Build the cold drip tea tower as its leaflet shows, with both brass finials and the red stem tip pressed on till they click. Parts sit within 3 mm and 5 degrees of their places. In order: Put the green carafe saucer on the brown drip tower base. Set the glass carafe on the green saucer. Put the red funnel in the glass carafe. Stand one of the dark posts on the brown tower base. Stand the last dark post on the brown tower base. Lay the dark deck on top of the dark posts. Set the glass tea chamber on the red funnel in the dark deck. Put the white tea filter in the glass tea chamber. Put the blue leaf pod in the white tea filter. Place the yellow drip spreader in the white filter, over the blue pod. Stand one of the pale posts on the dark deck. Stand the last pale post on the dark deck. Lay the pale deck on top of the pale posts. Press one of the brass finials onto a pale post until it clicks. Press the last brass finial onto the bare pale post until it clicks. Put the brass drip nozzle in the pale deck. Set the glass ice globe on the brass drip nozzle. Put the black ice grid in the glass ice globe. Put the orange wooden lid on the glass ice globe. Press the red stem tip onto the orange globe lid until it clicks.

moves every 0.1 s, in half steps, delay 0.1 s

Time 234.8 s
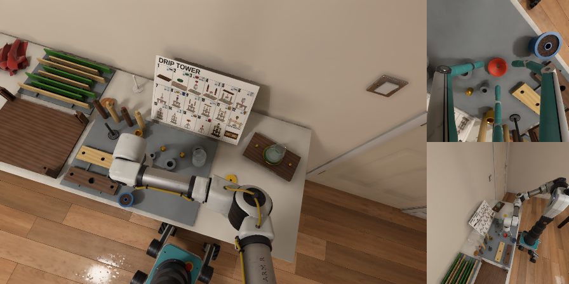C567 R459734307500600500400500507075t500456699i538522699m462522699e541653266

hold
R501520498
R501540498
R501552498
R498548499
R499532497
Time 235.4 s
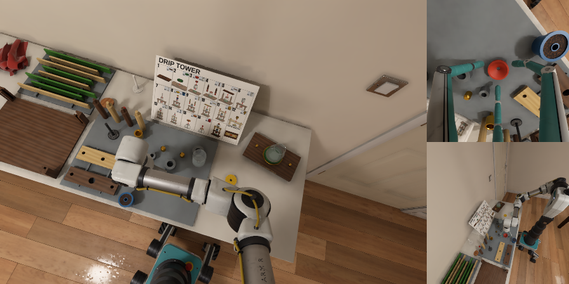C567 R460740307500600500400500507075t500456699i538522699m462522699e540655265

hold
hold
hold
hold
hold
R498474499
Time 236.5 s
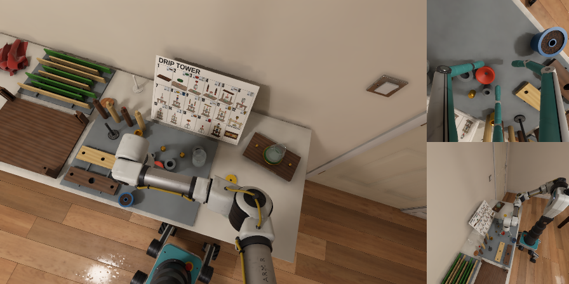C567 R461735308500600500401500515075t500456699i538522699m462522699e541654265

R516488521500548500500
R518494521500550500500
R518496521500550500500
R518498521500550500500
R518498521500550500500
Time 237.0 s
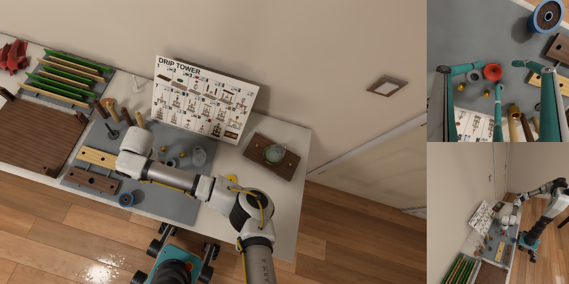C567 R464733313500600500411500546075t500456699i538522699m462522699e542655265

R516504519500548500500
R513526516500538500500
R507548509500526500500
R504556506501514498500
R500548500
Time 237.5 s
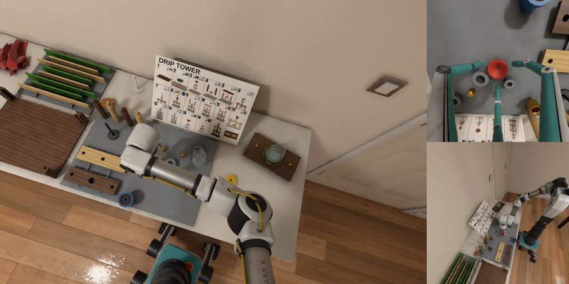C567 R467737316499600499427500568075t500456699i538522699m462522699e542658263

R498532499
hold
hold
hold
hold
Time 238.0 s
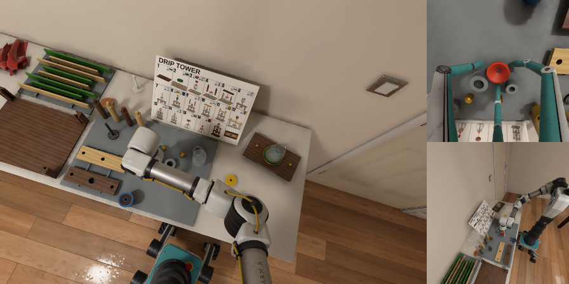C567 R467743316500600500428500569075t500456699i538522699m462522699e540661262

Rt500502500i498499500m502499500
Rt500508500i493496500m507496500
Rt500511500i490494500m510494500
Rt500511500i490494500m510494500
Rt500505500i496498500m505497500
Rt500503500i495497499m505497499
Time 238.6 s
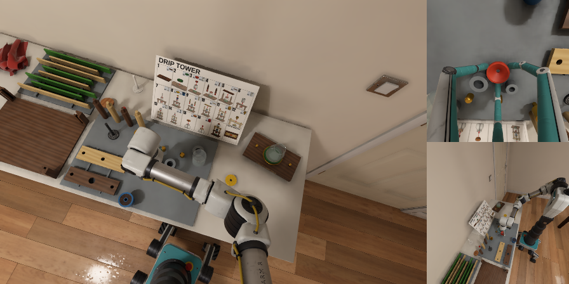C567 R467743316500600500428500569052t500468699i528516700m471516699e540661262

Rt500508498i488493497m511493497
Rt500513497i482490495m517490495
hold
hold
R499484497i484490496m517491496
R499468497
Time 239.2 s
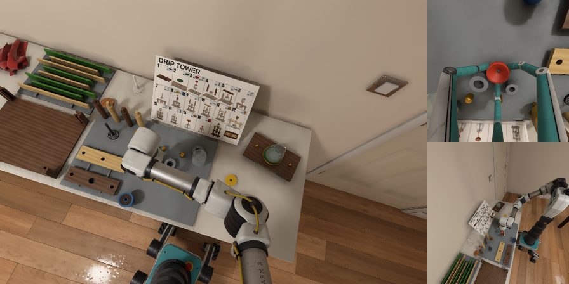C567 R467743316500600500428500569049t500470699i527516699m472515699e540661262

R498450499e513478511
R500442500
R500444500
R499456497
R499470497
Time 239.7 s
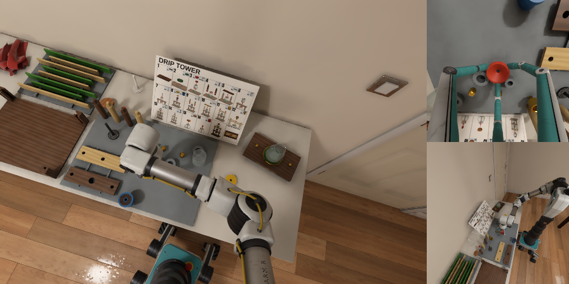C567 R467735316500600500428500569049t500470699i527515699m473516699e542658263

hold
hold
hold
R498498499
hold
R503496499
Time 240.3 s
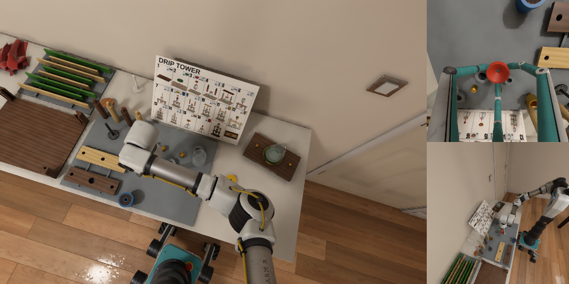C567 R467731316500600500428500569049t500470699i527515699m473516699e542656264

R518486503
R541474505
R571456509
R593442513
R613436516
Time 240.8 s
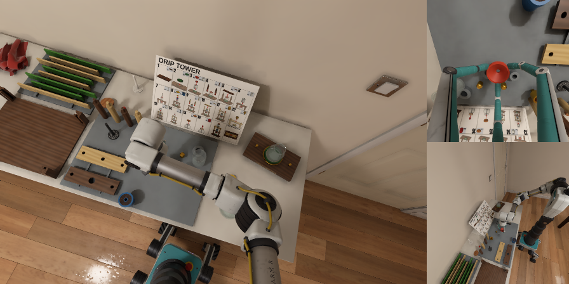C567 R474728317500600500428500569049t500470699i527515699m473516699e547655264

R625436519
R632444517
R636452519e601466480
R638464519
R642476521
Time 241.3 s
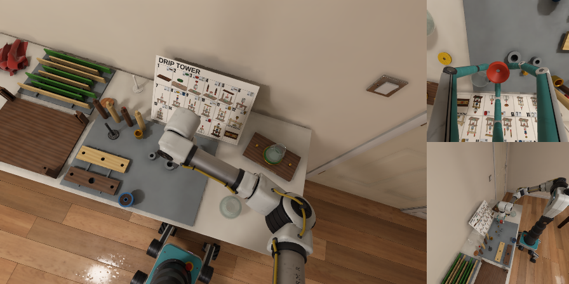C567 R499717321500600500428500569049t500470699i527515699m473516699e566650261

R642486521
R644492521
R642494521
R644496521
R644498519
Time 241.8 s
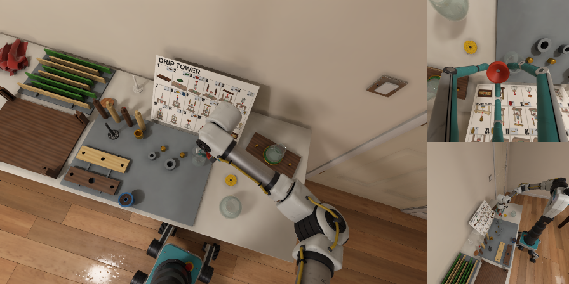C567 R526715325500600500428500569049t500470699i527515699m473516699e583646255

R644498519
R644498519500502500500
R644498521e550472469
R644496521
R644494521
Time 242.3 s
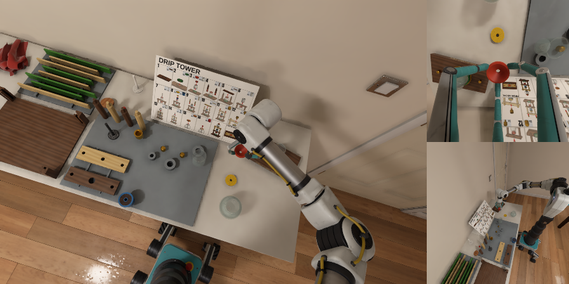C567 R555715329499600500428500569049t500470699i527515699m473516699e594642247

R642496521
R642496519
R636496519
R626496517i483492495m516491496
R601496514
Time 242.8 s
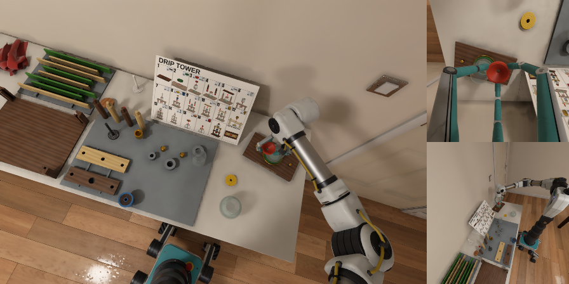C567 R583715334499600500428500570049t500470699i527515699m473516699e601638244

R575496511
R545496506
hold
hold
hold
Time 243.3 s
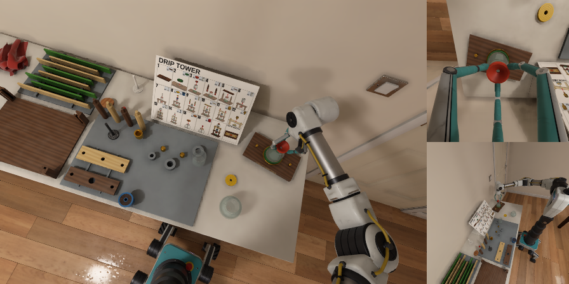C567 R595715336499600500428500570049t500470699i527516699m472515699e602636244

Ri484490496
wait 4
R496496499
hold
hold
R494502498
R494506498
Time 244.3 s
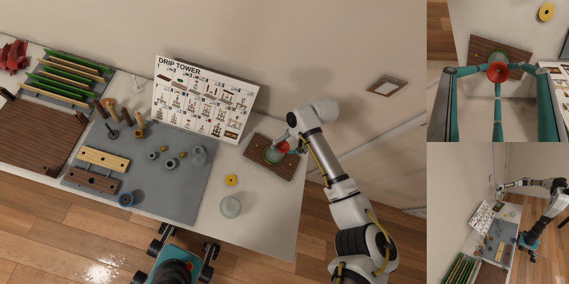C567 R595714336500600500428500570049t500470699i527515699m472515699e602636244

R494510498m517492495
R494512498
R496514499
R496516499
R496520499
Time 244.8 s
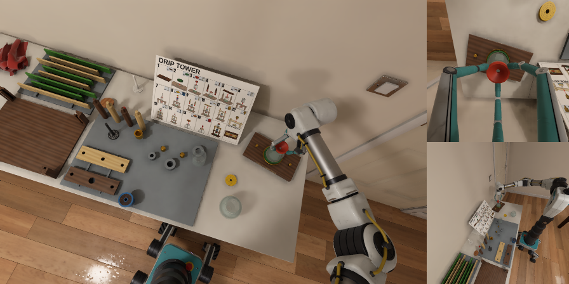C567 R595717336500600500428500570049t500470699i527515699m473516699e601637244

R494520498
R494514498
hold
hold
Rt500509498i487494497m512493497
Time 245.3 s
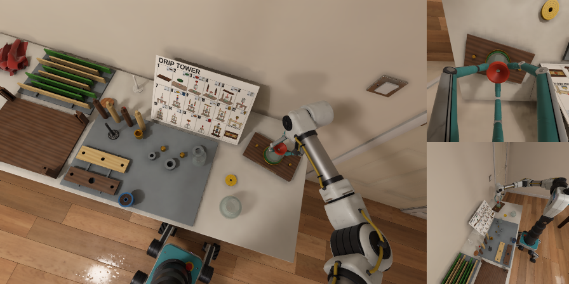C567 R594720335500600500428500570049t500470699i527515699m473516699e600638244

Rt500503499i496498499m504498499
Rt500499500i501500500m499500500
Rt500499500i501500500m499501500
Rt500498500i501501500m499501500
Rt500498500i502501500m499501500
Rt500494500i505503500m496503500
Rt500489500i509506500m491505500
Rt500490501m491505501
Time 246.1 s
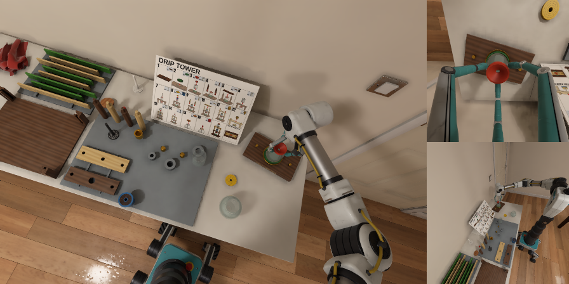C567 R594720335500600500428500570058t500465699i531517699m470518699e600638244

Ri505503501
Ri502501500
hold
R498494499
R498476499
R498452499e511474500
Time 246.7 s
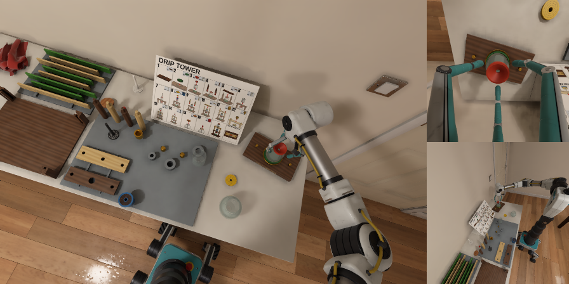C567 R594720335500600500428500570078t500455700i539522699m461523700e600638244

R498422499
R497398497
R497378497
R497370497
R496372499
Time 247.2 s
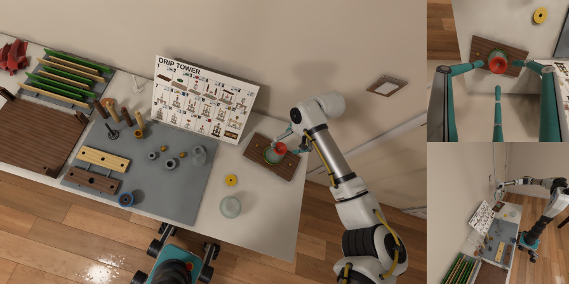C567 R594704336500600500428500570078t500455700i539522699m461523700e603632243

R496382499
R498404499
R498428499
R497456497
hold
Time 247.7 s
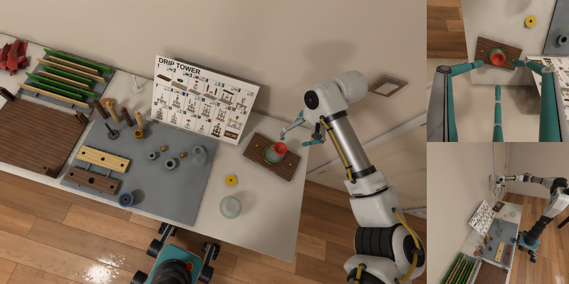C567 R595685336500600500428500570078t500455700i539522699m461523700e605623244

hold
R498494499
hold
hold
B500500501
R496498499 B499502507
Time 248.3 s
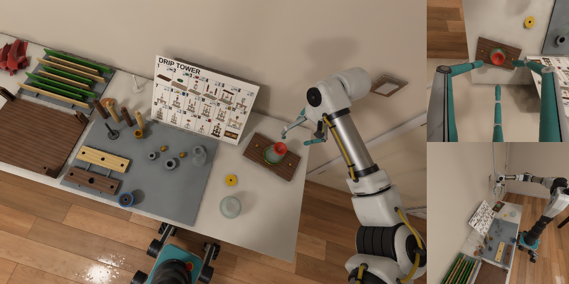C567 R595683335500600500428500570078t500455700i539522699m461523700e605622245

B498505519
B497508533
R491498501501498498500 B496512546
B495515557
B494517567
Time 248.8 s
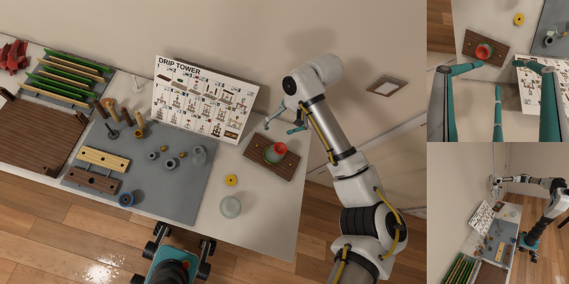C567 R575683347500600500421500561078t500455700i539522699m461523700e597622255

B494518573
B493519577
B493519578
B493518577
B493517572
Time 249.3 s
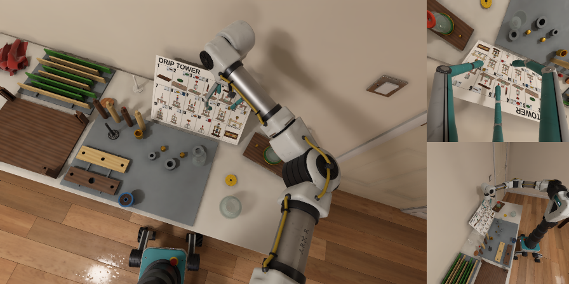C567 R521683365500600500407500537078t500455700i539522699m461523700e568622282

B494516564
R501496496 B495514555
B496511544
B497507530
B499504516
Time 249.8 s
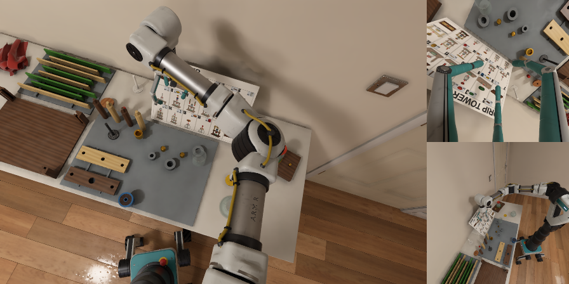C567 R479683369500600500402500518078t500455700i539522699m461523700e540622299

B500502509
B500503513
B499506526
B499509540
B499512553
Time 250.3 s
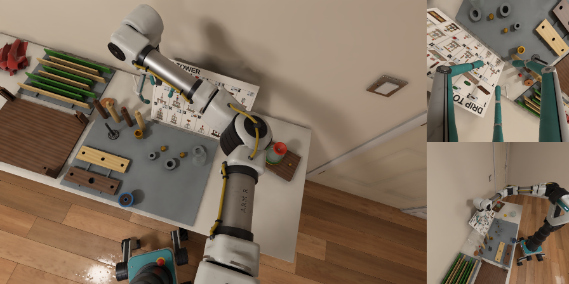C567 R466683369499600500401499511078t500455700i539522699m461523700e531622303

B498515563
B498516570
B498517575
B498517578
B497517577
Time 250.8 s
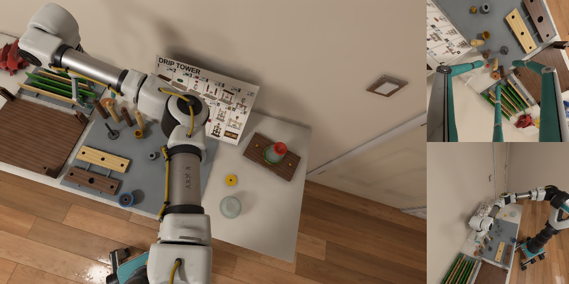C567 R414683361500600500401500486078t500455700i539522699m461523700e496622313

B497515574
B498514568
B499513559
B499511548
B499508535
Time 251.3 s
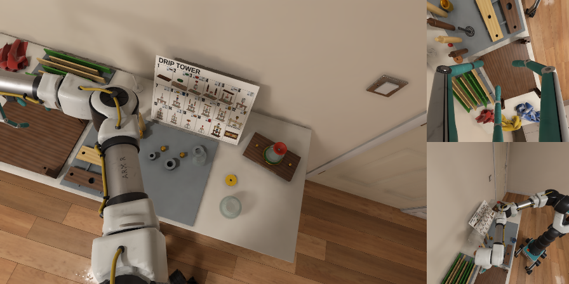C567 R368683342500600500407500463078t500455700i539522699m461523700e458622314

B499505521
hold
hold
hold
hold
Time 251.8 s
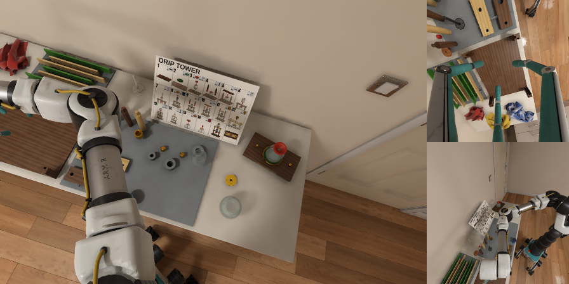C567 R359683336500600500409500458078t500455700i539522699m461523700e448622313

hold
hold
R521502506500502500500
R549508518
R586516534500506500500
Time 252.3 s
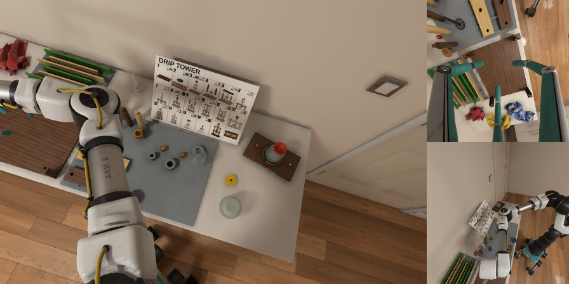C567 R360683337500600500409500458078t500455700i539522699m461523700e448622313

R612522544500506500500
R629526550500508500500
R638528553500508500500
R640528554500508500500e624502512
R640530554500508500500e619500506
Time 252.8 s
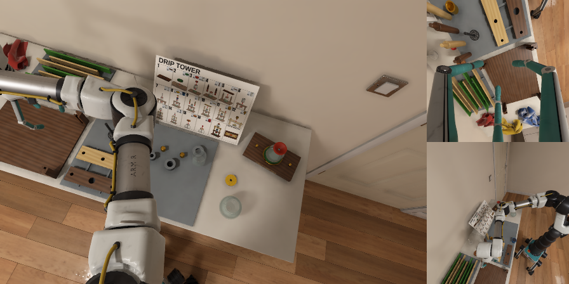C567 R382688346500600500407500462078t500455700i539522699m461523700e467625317

R639528556500508500500
R642530555499508497500
R639528556500508500500
R640528554501508498500
R634528552500508500500
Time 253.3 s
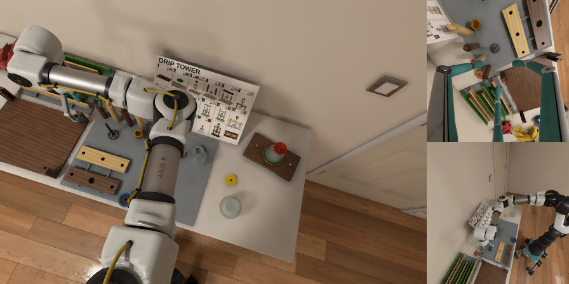C567 R410694358500600500405500468078t500455700i539522699m461523700e491625317

R627526549501508498500
R604520541500508500500
R578514531
R547506517
R523502506
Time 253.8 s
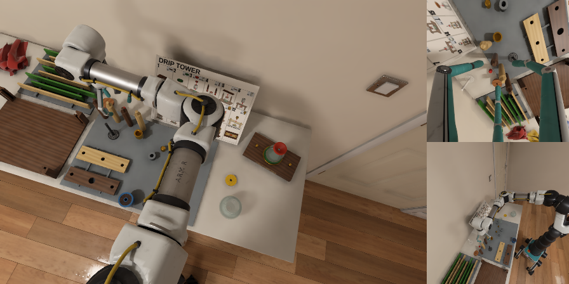C567 R431699366499600500404499472078t500455700i539522699m461523700e506624314

hold
R503498497
hold
hold
R501514496t500503500i498499500m502498500
R500534496t500508500i493496500m507496500
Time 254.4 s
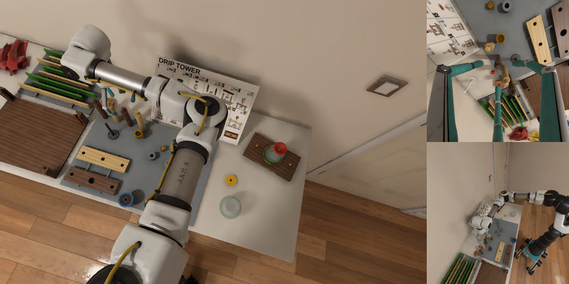C567 R433700367500600500404500472078t500455700i539522699m461523700e508624313

R500558496t500512500i490494500m510494500
R500572496t500512500i490494500m510494500e489520500
R501574496t500504499i496498499m505497499
R501566496500500500500t500508498i489494498m511494497
R501552496t500501500i499500500m501499500
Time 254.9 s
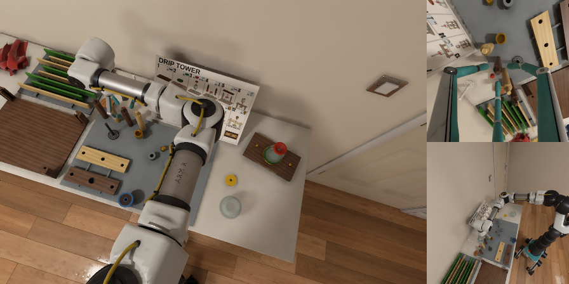C567 R433712367500600500404500472050t500469699i527516699m473515699e507627313

R501538496t500505499i495497499m506497499
R499522497t500498501i503502501m497502501
hold
Rm496502501
hold
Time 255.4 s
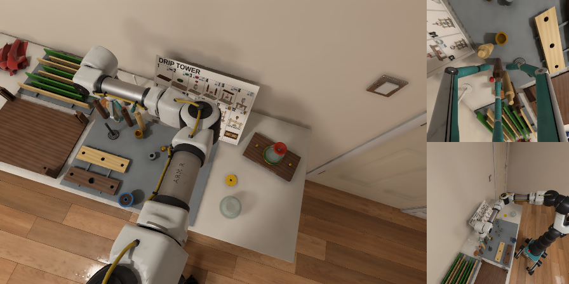C567 R433718367500600499404500472046t500471699i525515699m475514699e506629313

hold
Rt500502500i498499500m502499500
Rt500508500i494496500m507496500
Rt500512500i490494500m510494500
Rt500512500i490494500m510494500
Rt500510500i490494500m510495500
Rt500501500i499500500m501500500
